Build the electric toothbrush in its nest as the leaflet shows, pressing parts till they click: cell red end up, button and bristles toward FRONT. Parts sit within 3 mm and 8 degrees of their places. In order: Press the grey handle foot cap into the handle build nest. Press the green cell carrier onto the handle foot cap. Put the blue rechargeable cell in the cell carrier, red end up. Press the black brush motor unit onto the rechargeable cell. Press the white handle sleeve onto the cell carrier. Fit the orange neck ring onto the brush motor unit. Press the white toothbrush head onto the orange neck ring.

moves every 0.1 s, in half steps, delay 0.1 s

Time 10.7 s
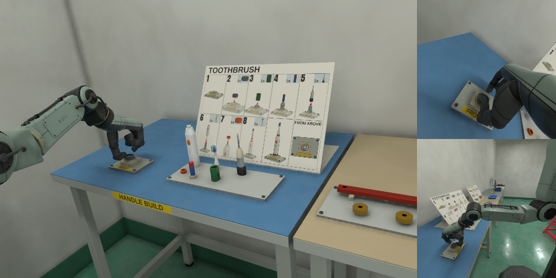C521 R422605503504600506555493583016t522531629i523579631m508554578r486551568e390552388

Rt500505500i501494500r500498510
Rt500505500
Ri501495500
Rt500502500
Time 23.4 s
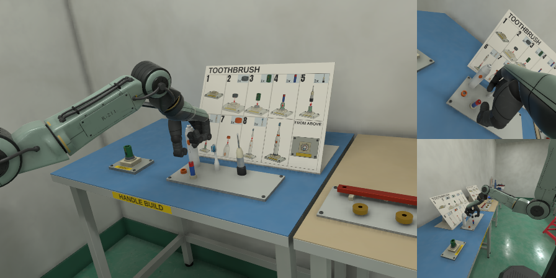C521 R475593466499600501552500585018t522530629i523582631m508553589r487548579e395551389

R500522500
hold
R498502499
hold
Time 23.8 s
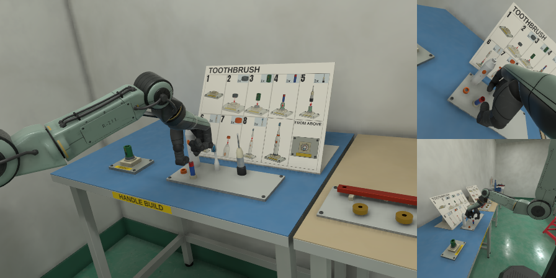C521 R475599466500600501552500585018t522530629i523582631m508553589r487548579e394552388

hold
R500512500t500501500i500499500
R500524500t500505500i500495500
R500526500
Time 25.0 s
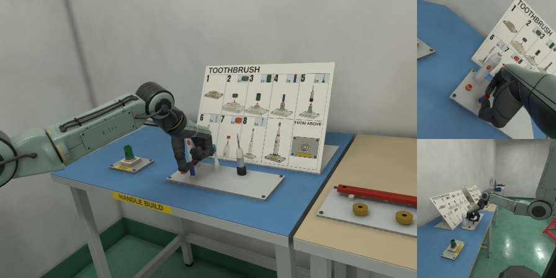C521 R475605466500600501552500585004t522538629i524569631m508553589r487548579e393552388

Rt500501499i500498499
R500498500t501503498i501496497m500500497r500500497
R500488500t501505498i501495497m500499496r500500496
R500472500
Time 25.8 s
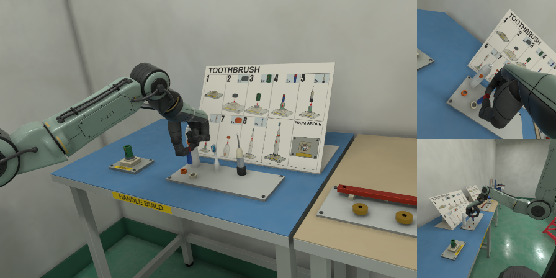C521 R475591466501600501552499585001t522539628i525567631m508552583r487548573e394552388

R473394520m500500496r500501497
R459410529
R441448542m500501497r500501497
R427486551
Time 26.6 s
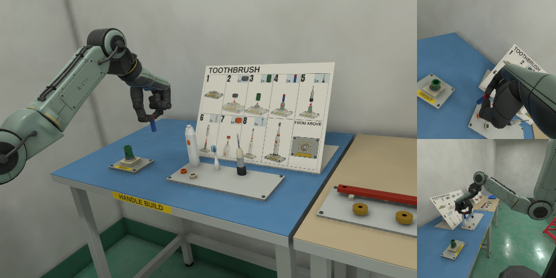C521 R449573485501600500552500585002t522539628i525567631m508554576r486551568e394551391

R404536566
R409536564
R424534553
R442532540
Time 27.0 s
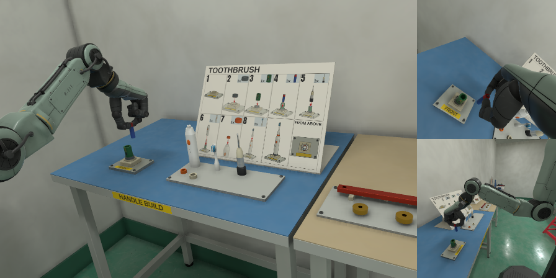C521 R429581499501600500552500585002t522539628i525567631m508554576r486552567e392551392

R465528523
R486524510
R497514501
hold
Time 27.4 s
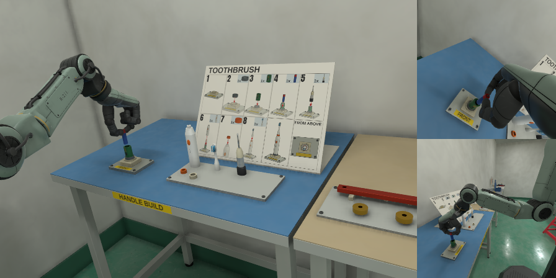C521 R422587503500600500552500585002t522539628i525567631m508554576r486552567e391551394

hold
R500500500
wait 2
R502504501503502499500
R501506503506502500500
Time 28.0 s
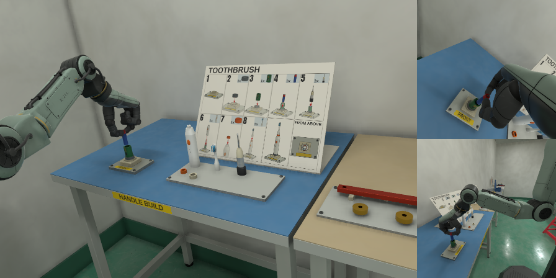C521 R422587503500600501552499585002t522539628i525567631m508554576r486552567e391551393

hold
R500504500503500499500
R500510500
R500518500
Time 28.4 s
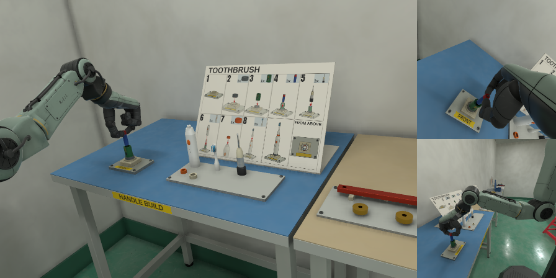C521 R422588504500600504553497585002t522539628i525567631m508554576r486552567e391551392

R500528500
R501538498
R501534498
R500522500
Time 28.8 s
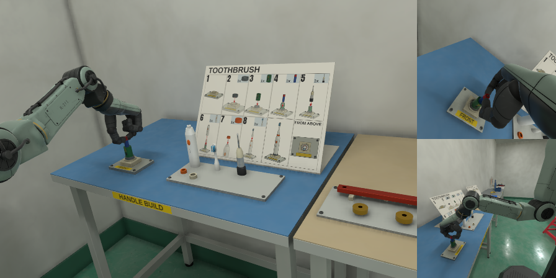C521 R422594504501600504553497585002t522539628i525567631m508554576r486552567e391552391

R500510500
hold
R500502500
hold
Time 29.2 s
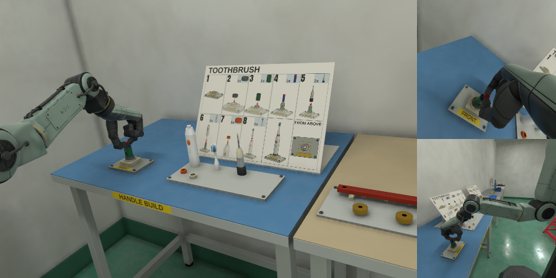C521 R422597504501600504553496585002t522539628i525567631m508554576r486552567e391552390

Rt502505499
Rt502502504i500500504m500498505
Rt501489515i499520518m499497526r500499502
Rt498467520i501542520m498518558r500498505
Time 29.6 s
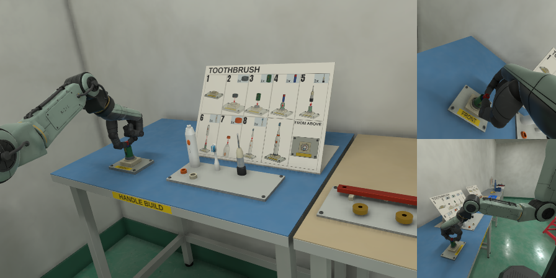C521 R422597504501600504553496585002t522539631i525567633m508552579r486552567e391552390

Rt497452515i504551512m499556564r500497509
Rt493456510i506536500m501565543r500499507
Rt500477500i505517498r500499507
Rt501492499i503505499m501521501
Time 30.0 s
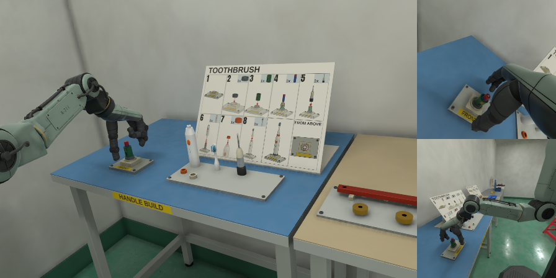C521 R422598504501600504553497585093t519497649i528619651m507599648r487549576e391552390

Rt502495499m500514500
Ri501501500
R500492500t500503500i500495500m500493500
R501478503t500507501i500491501m500488500
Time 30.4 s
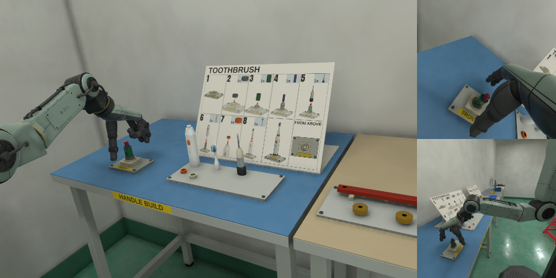C521 R422597504501600504553496585115t519488648i531625649m508625650r487549580e391552390

R510464495t500510501i500489500m500488500
R532454482t500510500i500490500m500492500
R555454474t500511500i500490500m500491500
R570462469497500501500t500510500i500490500m500490500
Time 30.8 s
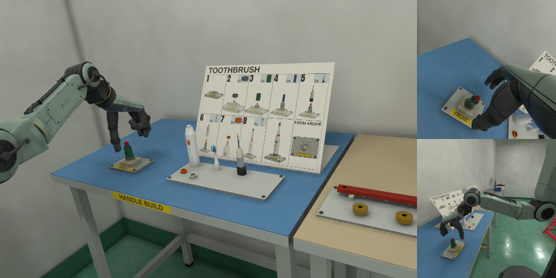C521 R427589501501600504553496585090t520500649i530610650m508609650r487549580e391552390

R577470465t500511500i500490500m500489500
R580474464t500511500i500490500m500489500
R581474462t500510500i500490500m500489500
R581476462498502499500t500510500i500489500m500489500
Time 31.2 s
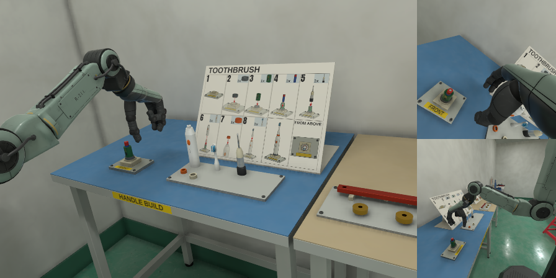C521 R444582494500600503553497585063t519514649i530597650m508595650r487549580e393551391

R581478462t500509500i500494500m500495500
R583480463t500509500i500495500m500496500
R581480462t500503500i500496500
R581480462496500499500t500503500
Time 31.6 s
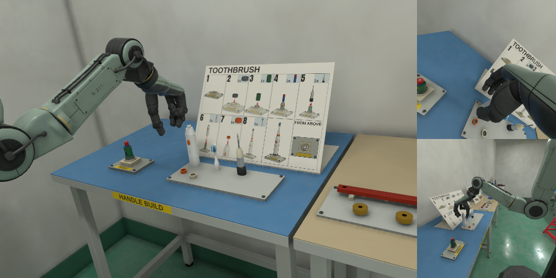C521 R462578485500600503553498585044t519525649i530588650m508587650r487549580e397551394

R581482462t500503499i500497499m500498499r500500499
R583482463498502499500t500501500i500499500m500499500r500499500
R583484461
R583486463i500501500r500500501
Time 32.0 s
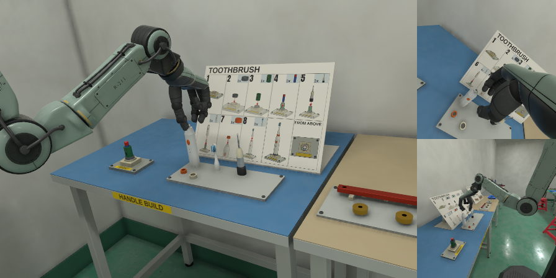C521 R478574478500600502553499585039t520527648i530585650m508585649r487548579e405550398

R583490463498500499500
R583494461
R579500462
R571512465498502499500
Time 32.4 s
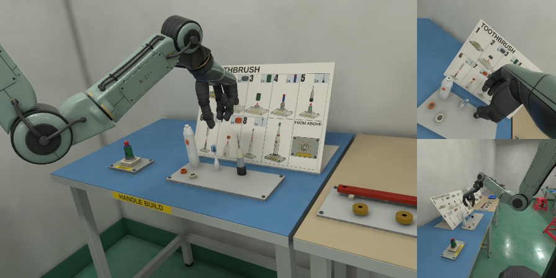C521 R498572468500600501553499585040t519526649i530586650m508585650r487548580e416547400

R555522474
R530524488
R510520495
hold
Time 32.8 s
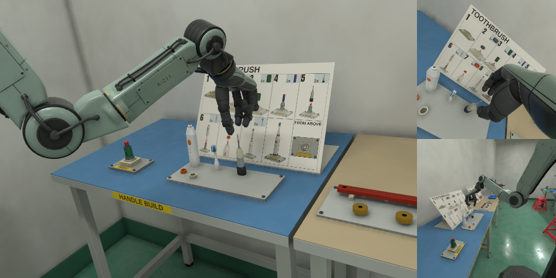C521 R508576464499600500554500584040t519526649i530586650m508585650r487548580e422545400

hold
hold
hold
hold
